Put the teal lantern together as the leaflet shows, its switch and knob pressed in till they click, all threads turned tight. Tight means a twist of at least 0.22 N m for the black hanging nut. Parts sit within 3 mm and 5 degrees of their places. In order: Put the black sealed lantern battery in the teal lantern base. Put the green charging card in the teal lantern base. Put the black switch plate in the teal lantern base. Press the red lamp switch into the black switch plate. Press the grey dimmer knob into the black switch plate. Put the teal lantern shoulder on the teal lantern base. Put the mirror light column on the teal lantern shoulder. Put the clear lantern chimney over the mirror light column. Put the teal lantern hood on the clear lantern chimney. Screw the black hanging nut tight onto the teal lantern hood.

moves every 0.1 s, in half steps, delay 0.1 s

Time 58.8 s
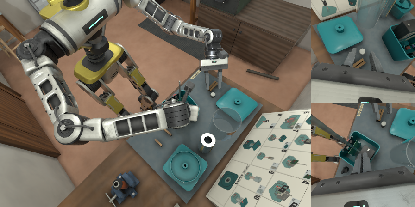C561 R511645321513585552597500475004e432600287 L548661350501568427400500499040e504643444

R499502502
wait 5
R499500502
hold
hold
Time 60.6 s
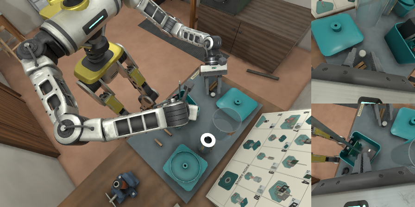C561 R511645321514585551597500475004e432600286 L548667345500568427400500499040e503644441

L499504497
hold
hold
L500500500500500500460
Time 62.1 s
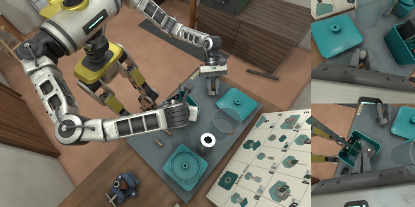C561 R511648321514585551597500475004e432602287 L546664345502568427400503501021e504644443

R499508502 L439460522496528457500e483508550
R500508500 L425456526494536443500e478506563
R500508500 L417458528494544435500e482494572
R500512500 L414462525494552431500e487486572
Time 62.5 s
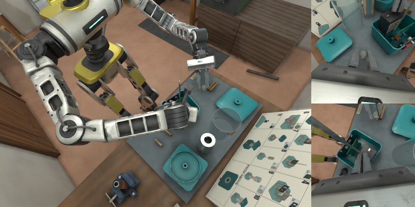C561 R511649321514585552597500475004e432602287 L530653352510563423415545526021e500644457

R500514500 L417474519491556427500
R500518500 L422488515491560427500
R500520500 L424502507488562428500
R500522500 L426516499485562431500
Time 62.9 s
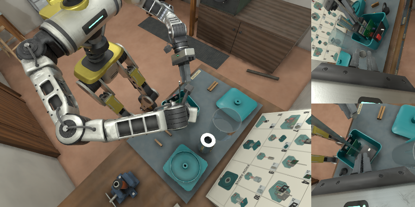C561 R511649321514584552597499475004e432602287 L513649355507554416462579547021e498639471

R500524500 L426532490482562436500
L428542482479560441500
L441544475480550453500
L454542471483540464500
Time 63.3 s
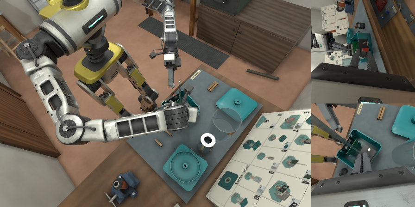C561 R511649321514584552597499475004e432603287 L497657352490541409524590537021e501634474

L476530469490526476500
L496516473495512488500
L503506481
L507502488
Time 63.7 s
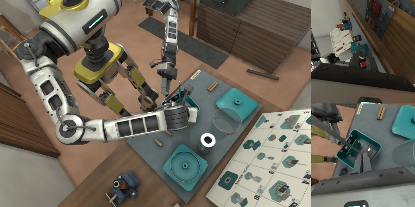C561 R511649321514584552597499475004e432603287 L492662346481536409543587525021e506634468

hold
hold
hold
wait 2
L504502497
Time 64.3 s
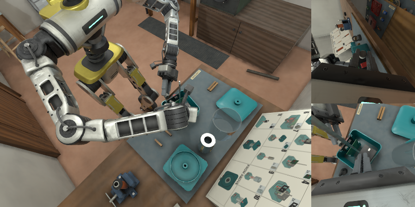C561 R512649321514584552597499475004e432603287 L493662346481536409543587526021e506634467

hold
hold
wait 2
L506502494500502500500
L507504490
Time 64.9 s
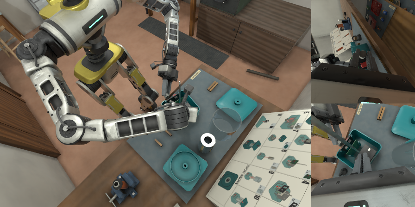C561 R512649321514584552597499475004e432603287 L493662345480536409543587526021e506634466

L506502489
L505502491
hold
L504504497
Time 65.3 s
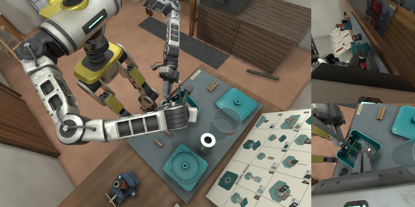C561 R512649321514584552597499475004e432603287 L494663343480536409543587525021e507634465

L505502498
hold
L504500497
hold
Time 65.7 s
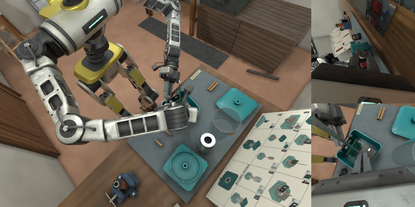C561 R512649321514584552597499475004e432603287 L494663343480536409543587525021e507634465

L502500496
L500500496
L504502493
L506502492
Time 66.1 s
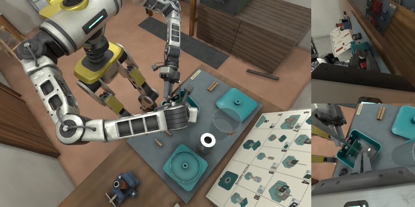C561 R512649321514584552597499475004e432603287 L495662342480536409543587525021e507634464

hold
hold
hold
R498526499 L502502496
L504502493
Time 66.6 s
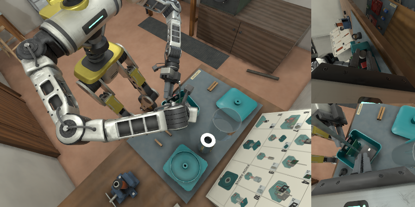C561 R512649321514584552597499475004e432603287 L495662342480536409543587525021e508634463

R498528499 L506502492
L506502492
R498530499498500504500 L508502489
L510500485
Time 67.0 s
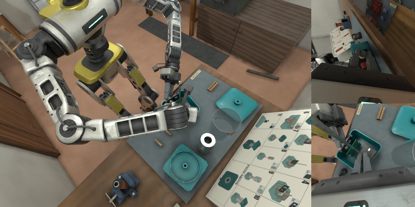C561 R512649321514584552597499475004e432603287 L495663341479537409543587525021e508634462

L513500484
L514500482500498500500
hold
hold
